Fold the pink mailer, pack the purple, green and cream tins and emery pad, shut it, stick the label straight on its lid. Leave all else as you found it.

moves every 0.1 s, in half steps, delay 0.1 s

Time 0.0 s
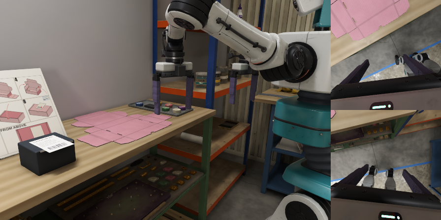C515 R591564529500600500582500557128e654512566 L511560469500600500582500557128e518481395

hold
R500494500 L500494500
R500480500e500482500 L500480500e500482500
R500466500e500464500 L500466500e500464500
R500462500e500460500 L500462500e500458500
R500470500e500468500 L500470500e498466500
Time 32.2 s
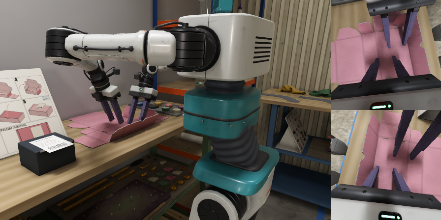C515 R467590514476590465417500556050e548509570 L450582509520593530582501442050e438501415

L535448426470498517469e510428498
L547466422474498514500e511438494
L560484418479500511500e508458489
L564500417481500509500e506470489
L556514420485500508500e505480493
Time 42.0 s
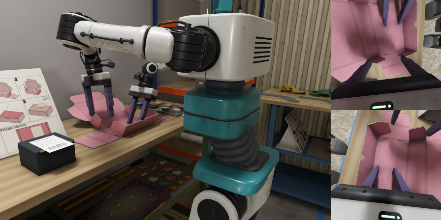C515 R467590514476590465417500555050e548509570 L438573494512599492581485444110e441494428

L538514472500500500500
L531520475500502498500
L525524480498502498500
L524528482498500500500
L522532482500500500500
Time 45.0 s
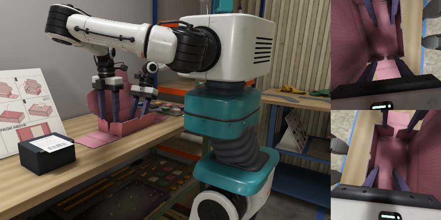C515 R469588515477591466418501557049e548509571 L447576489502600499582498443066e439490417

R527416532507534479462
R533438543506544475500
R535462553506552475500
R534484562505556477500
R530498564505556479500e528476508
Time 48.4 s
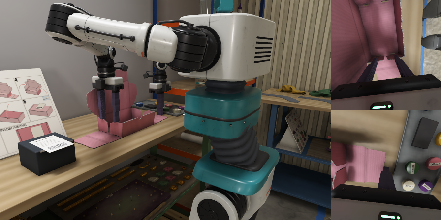C515 R495592562501600501555499584000e562496576 L447576489502600499582498443066e439490417

R488478490
R484466486e497476496
R479462479e493476495
R476464473
R473470470
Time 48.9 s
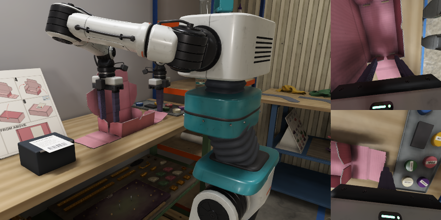C515 R494585561501600501555498584000e562492575 L447576489502600499582498444066e439490417

R473482468493498505500
R473500468478498516500
R475520471454498529500
R483528480437500538500
R486522486430500545500
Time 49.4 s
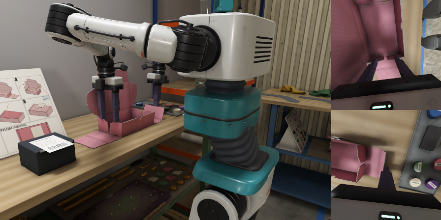C515 R490581554491598484553518583000e567495577 L447576489502600499582497443066e439490417

R484508488441500539500e566562506
R481488485467502523500
R478472477487500510540
R475468471496500503540
R472474466498500500540
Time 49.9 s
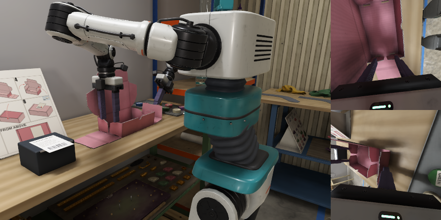C515 R487580549466578447542563566000e581507579 L447576489502600499582498443066e439489417

R470490464498500500540
R475504471498500500540
R486508486498500500525
hold
hold
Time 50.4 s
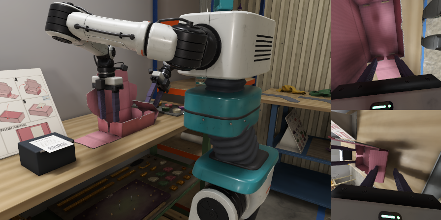C515 R482577542464576446541564564056e578507579 L447576489502600499582497443066e439489417

R499470508509500493500
R504434514520500485500
R505424517524500482500
R510438525526498482460
R523474543533498477460e481448493
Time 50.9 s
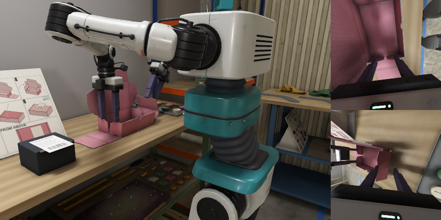C515 R483565544471585456546553571056e577499579 L447576489502600499582498443066e439489418

R536510561538500474460e481458493
R539532571540500473460e481470493
R539546569538500474480
R526564551529500479500
R513582528518500487500
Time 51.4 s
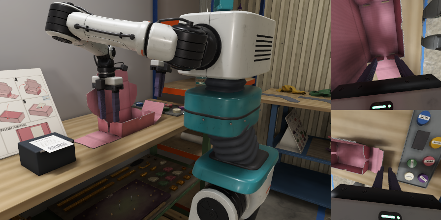C515 R493567559492599488554514583011e572489577 L447576489502600499582497443066e439489418

R504594516511500490500
R499592508509500493500e471524496
R497560505
hold
hold
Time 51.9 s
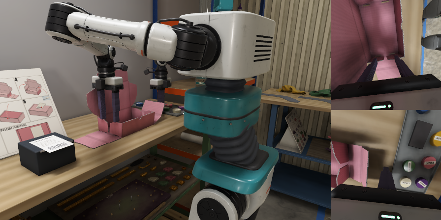C515 R496588563501600500554500584000e564495577 L447576489502600499582497443066e439489417

R496502501
hold
hold
R494522501
R494536499
R489528494
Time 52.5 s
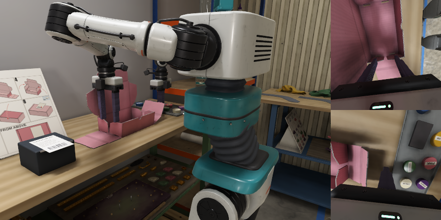C515 R496589563500600500554500584000e564496577 L447576489502600499582498443066e439489417

R484510488
R484508486
R489504492
R493496495
R496484499
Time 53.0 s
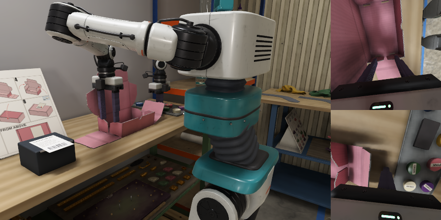C515 R494592561500600500554500584000e562497576 L447576489502600499582497443066e439489418

R493472497
R489466494
R486466486
R483470480
R481478481496500501500
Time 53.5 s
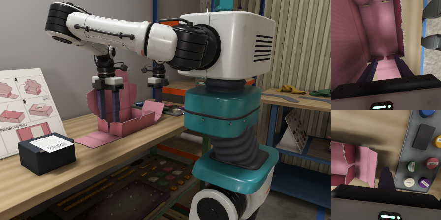C515 R493584559500600500554500584000e562494576 L447576489502600499582497443066e439489417

R483490480489500506500e506494501
R483508482467500519500
R485520484445500535500
R488524488434500543500
R486516488436500542500
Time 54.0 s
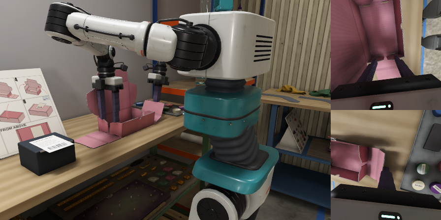C515 R489582553485596476552528581000e570499578 L447576489502600499582497443066e439489417

R482496489458502529500
R481478485482502513540
R478468475494500503540e496486501
R477472469498500500540
R475488467498500500540
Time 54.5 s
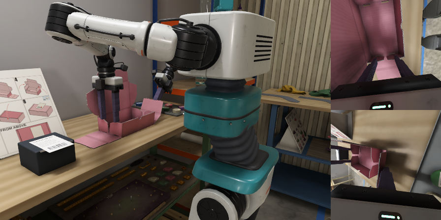C515 R485579548465578447542563565003e581508579 L447576489502600499582497443066e439489417

R475502469496500501531
R483506480
hold
hold
R496506503
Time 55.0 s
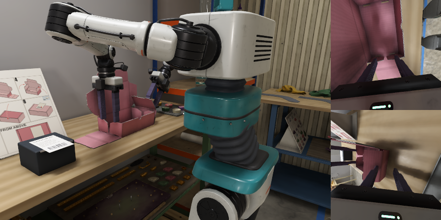C515 R481577542464576446542565564056e578508579 L447576489502600499582497443066e439489417

hold
hold
R481506481
R468506461
R467506459
R473504468
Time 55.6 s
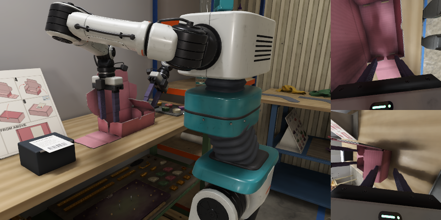C515 R478577537464576446542565564056e575508579 L447576489502600499582497443066e439489418

R472498466502498498500e467490495
R472496464507498495500e461474494
R480504473531500479500
R488516488557500461500
R491528497572500452500
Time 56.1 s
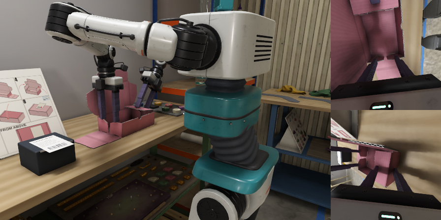C515 R473576529470584454545555570056e563502577 L447576489502600499582497443066e439489417

R495536505574500452494
R500532514550502468500
R507524521518502487480
R510520527502500498500
R507518521500498500462
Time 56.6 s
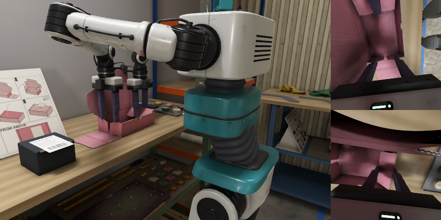C515 R474583530500600500555500584038e536489561 L447576489502600499582497443066e439489417

hold
R502508510500500498500
R499508504
L497534494495500495460
L502506498497498494460
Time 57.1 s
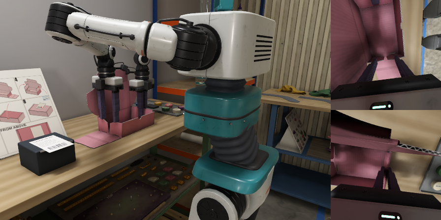C515 R475584532500600500555500584013e538490563 L447576489502600499582498443066e439489417

L509476503503494495460
L528462524520482501460
L551468545535470505460e499478470
L563482557541464502466e501484482
L566490563540464496500
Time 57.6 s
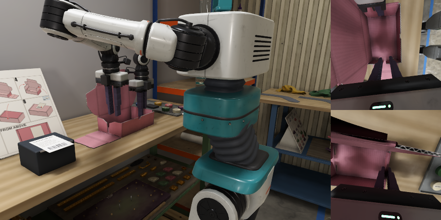C515 R475584533500600500554500584010e538490563 L451571492501600510587504452026e439486413

L567498567537462488500
L568504570536462482500
L568506572535462478500
L568508572535462478500
L568508572535462478500
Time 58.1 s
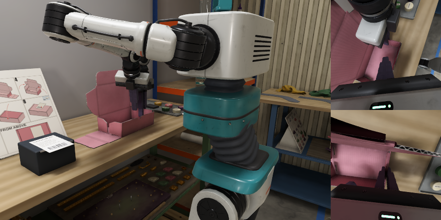C515 R475584533501600500554500584008e538490563 L472569512499588547600505492000e439490416

L563506569533464479500e508568549
L539504544522476486500e507548535
L515502516
hold
hold
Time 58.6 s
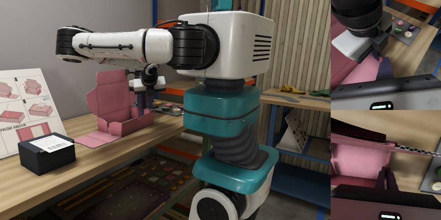C515 R475584533501600500554500584008e538490563 L485570526497576565598491516000e440502426

hold
hold
L498500498
hold
L500500500
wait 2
R499504496498500500507 L500516500
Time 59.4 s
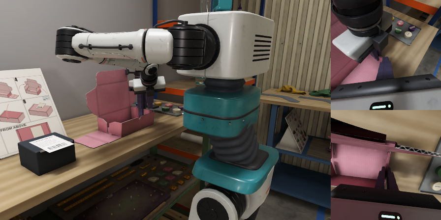C515 R475585533501600500554500584008e538490563 L485570526497576565598491516000e440502426

L500532500
L498534500
R500506498 L498536498
R502516500 L497548496
R502524500500500500500 L497556496
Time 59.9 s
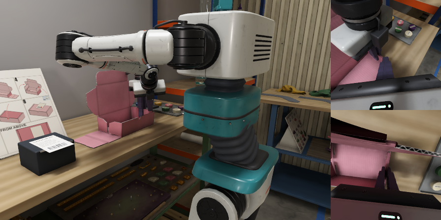C515 R475585533500600500554500584008e538490563 L485573526497574567598490515000e440506425

R502526500500500500507 L497558496492498499500
hold
L497556496
hold
hold
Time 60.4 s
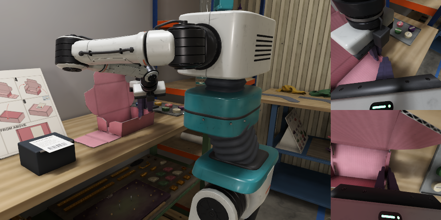C515 R475586533499600500554500584009e538491563 L485574526497572569598490515000e440509424

hold
hold
hold
hold
R502522500 L495560497
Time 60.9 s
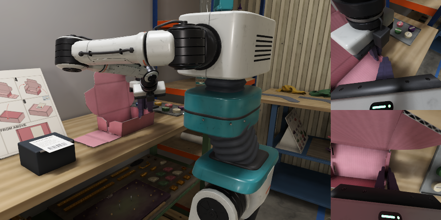C515 R475586533499600501555500584009e538491563 L485574526497572569598490515000e440509424

R502526500 L495562497
hold
L495562497
hold
hold
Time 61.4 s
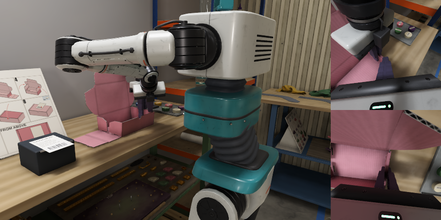C515 R475586533499600501554500584010e538491563 L485574526497572570598489515000e440509423

hold
hold
hold
R502522502497500496490 L495554497
R502526502 L498524498e503480520
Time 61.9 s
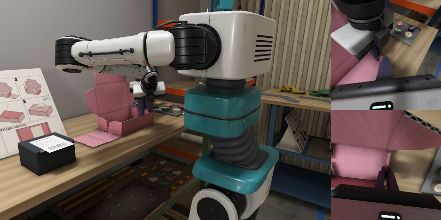C515 R475586533499600501555500584009e538491563 L485574526497572570598489515000e440509423

R502530502 L495490495486498498500
L475474471483492497500
L453468445481488493500
L440480424478484487500
L432488415475480486500e493462426
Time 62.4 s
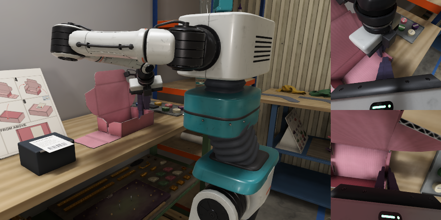C515 R475587533499600500554500584009e538492563 L481570521496578562597489521000e438500419

L430494414474478486500e497464430
L428498414472476486500e500474433
L426504414472472486500e503484441
L426508414472470486500e504490447
L426512414470468488500e506490459
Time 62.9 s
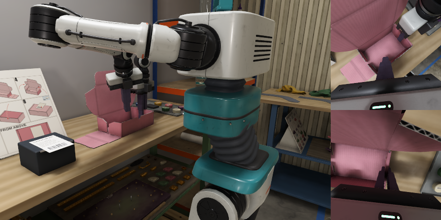C515 R475587533499600500554500584009e538491563 L463567497497591542589484543000e438492400

L426514416468468489500
L427520420470468488500
L427530422472470490500
L432546430477476495500
L434562437482480499500e500516486
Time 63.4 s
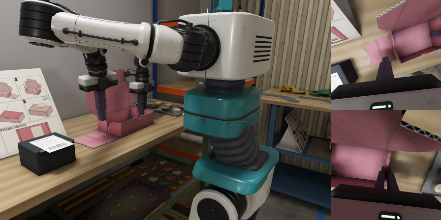C515 R475587533499600500554500584009e538492563 L441572472500599512567491573000e439492390

L434572441486482500500e500518488
L441570446488484500500
L463544467492490501500
hold
hold
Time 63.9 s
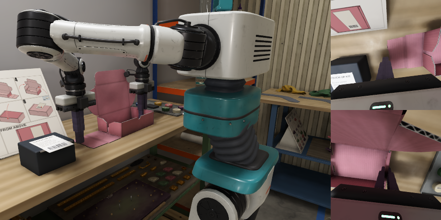C515 R475587533500600500554500584009e538491563 L427587457500600500555500583000e439497387

L498502502
hold
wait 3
L499502504
hold
L497502505
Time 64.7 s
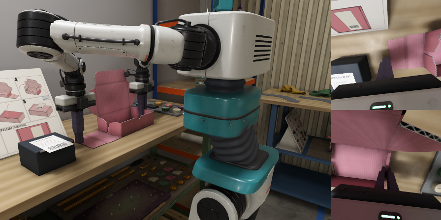C515 R475587533499600500554500584009e538491563 L427587457500600500555500583000e439497387

hold
hold
hold
R501532504 L498522502
R497536507 L497536507
L500528514500498498500
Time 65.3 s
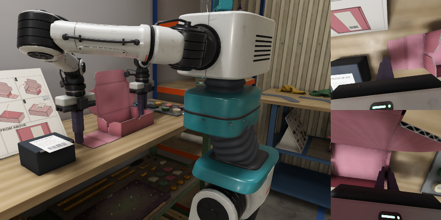C515 R475587533499600500554500584009e537492563 L426589457500600500555500583000e439498387

R497536509 L507510519
L507506517500500500500
L504502512
L504494512
L504484514
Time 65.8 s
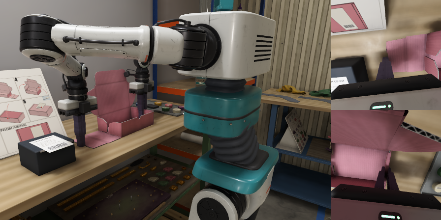C515 R475587533500600500554500584009e537492563 L427592458499600499554502584000e438499390

L505470517
L508464523
L513462528
L515466534e500482510
L518476536507500495500e500482512
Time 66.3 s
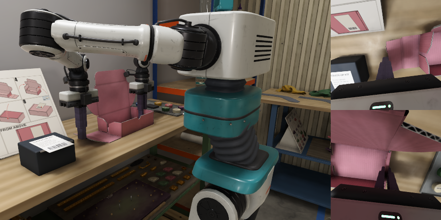C515 R475587533500600501554500584009e537492563 L428584460499600498554502584000e438496390

L518490536513500490500e501498494
L517510534535502476500e507528452
L514526528557502461500e518554408
L509524519568500455500e527564403
L507516517564498458500e528558423
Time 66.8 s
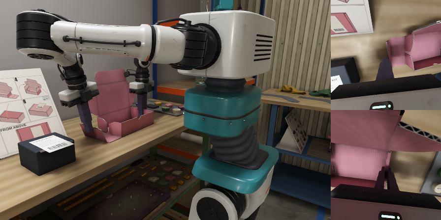C515 R475587533499600500554500584009e537492563 L433581467511598516554481582000e440500382

L505496521544498473500
L508478527521500489540
L513468534506500497540
L518468538500500498540
L521484541502502498540
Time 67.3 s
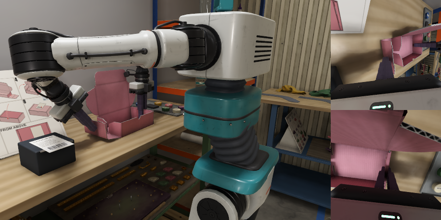C515 R475587533500600500554500584009e537492563 L436579472534578553542437565000e444507371

L518502540502502498540
L510506527502500500540
L502504512500500500500
hold
hold
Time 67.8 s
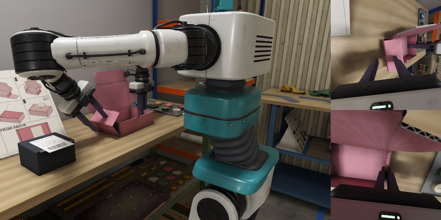C515 R475587533499600500554500584009e537492563 L440576479535577554542436564056e442507375

L512506524
L523506545
L525508547
L520508539e490496530
L518502536498500500500e490488530
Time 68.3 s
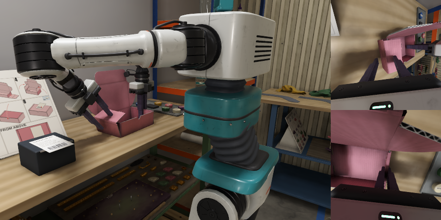C515 R475587533499600500554500584009e537492563 L445576486535577554542436564056e441508379

L517498534491500505500e489482536
Re498518500 L514504528467500519500e483456573
L509516519443502535500e483428626
L500528510428500546500e497422666
L492534503426498548494e517444677
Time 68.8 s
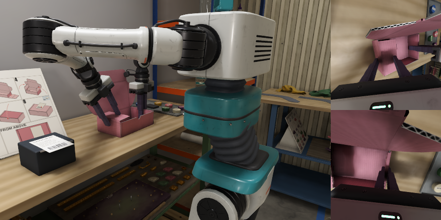C515 R475587533500600501554500584009e537492563 L450577492523591534550459576056e437498397

L485530494451498534500e517482613
L482526487482500513480e507500533
R496522503 L481522481e496506490
R496510503500500498513 L485518484500500498490e495506483
R496506501 L491510491500500500463
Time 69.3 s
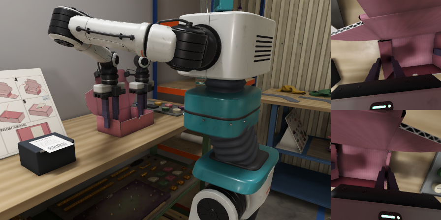C515 R474587533500600500554500584009e537491563 L447583490500600500554500584037e439492420

hold
hold
hold
hold
R498496498
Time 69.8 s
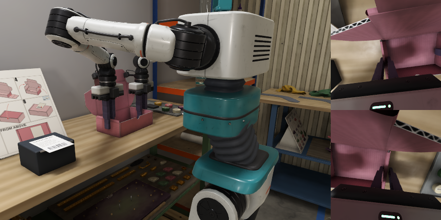C515 R474588533500600500554500584022e537492563 L446584489500600500554500584013e439492419

R500460500
R502422500498498502478
R495422479498490512500
R486444452495478523500
R475466431495468533500e519480507
